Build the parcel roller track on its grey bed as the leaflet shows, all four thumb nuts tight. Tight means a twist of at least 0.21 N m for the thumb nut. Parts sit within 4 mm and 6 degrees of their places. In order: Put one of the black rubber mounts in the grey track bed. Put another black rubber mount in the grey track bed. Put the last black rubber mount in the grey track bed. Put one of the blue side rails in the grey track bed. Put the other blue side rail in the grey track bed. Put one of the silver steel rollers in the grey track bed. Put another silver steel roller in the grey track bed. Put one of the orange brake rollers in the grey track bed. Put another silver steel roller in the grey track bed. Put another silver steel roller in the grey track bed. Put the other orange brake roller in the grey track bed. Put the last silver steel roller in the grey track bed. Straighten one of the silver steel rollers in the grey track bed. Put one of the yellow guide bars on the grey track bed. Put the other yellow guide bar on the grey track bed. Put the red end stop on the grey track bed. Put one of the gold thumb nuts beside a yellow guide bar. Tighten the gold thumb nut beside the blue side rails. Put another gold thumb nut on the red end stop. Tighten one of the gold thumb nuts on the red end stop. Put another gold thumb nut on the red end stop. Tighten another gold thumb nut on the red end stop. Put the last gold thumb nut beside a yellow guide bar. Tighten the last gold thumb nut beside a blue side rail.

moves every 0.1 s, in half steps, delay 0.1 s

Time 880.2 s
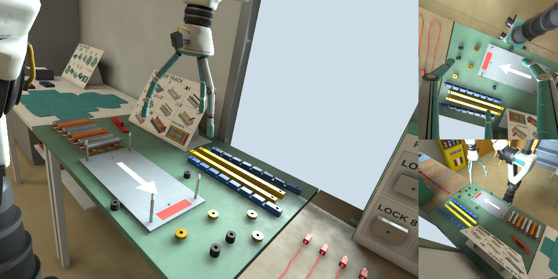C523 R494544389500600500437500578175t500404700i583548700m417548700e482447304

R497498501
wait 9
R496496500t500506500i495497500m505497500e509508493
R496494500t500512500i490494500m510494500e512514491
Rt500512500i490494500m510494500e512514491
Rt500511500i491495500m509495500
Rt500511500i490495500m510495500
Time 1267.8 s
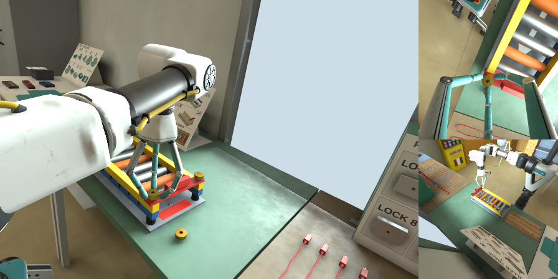C523 R482588370500600500567500575029t500479700i518511699m482510699e453531287

R497502501498506499500i496498500m504498500
R497500501498548499500i501500500
R497500501500594500500t500505499i496497499m504498499
R497498501500626500500t500512497i489493496m510493496
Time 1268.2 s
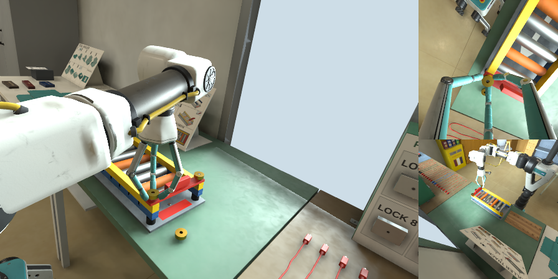C523 R482588370500600500576500565026t500479700i517510700m485510700e453531288

R496498500500638500500
R496498502500642500500t500512496i488493495m510490495
R496498502501642498500t500512496i488492495m511489495e497496493
R497498501501642498500t500514496i486490495m514487494
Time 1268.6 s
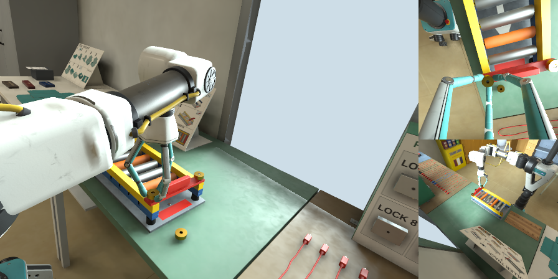C523 R482588370500600499599500486023t500481699i514510699m486510699e454531288

R497496501501642498500t500515495i485489494m516486493
R496496502503642499500t500517494i483488493m518484492
R496496502501642498500
R496496502501642498500i484487493
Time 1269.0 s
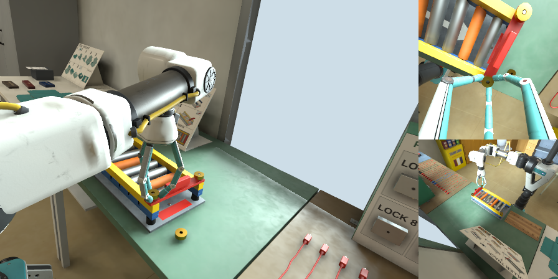C523 R482589370500600500553500415022t500482699i513510699m485510699e453531287

R498498503500642500500t500516495
R498496503500642500500
R498496503501642498500e499496495
R498496503501642498500
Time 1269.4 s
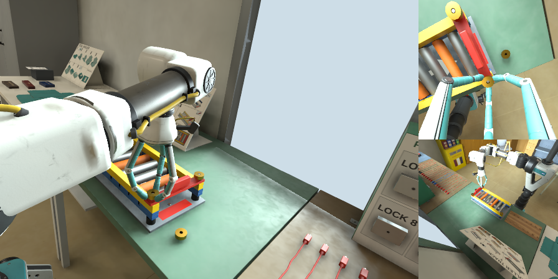C523 R481589370500600499469499405022t500482699i514510699m485510699e453531288

R498496503501642498500
R499498502501642498500i484486493m518482491
R501498503501642498500
R501496503501642498500
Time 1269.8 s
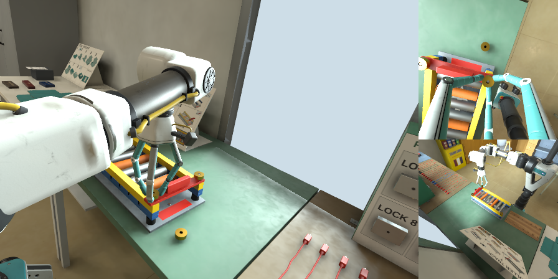C523 R481589370500600500407500463022t500482699i514510699m486510699e453531287

R501496503501642498500m517482492
R501496503500642500500
R501496503501642498500e499496495
R500498500501642498500
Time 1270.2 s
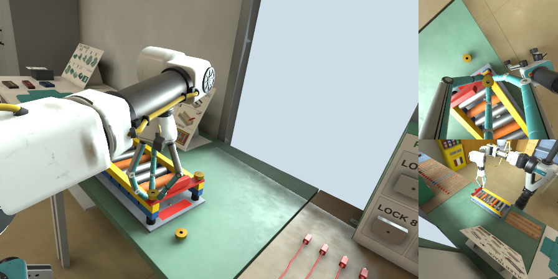C523 R481589370500600500412500548022t500482699i515509699m486510699e453531288

R500496500501642498500
R500498500500642500500
R500498500500634500500
R500496500500594500500m515482492
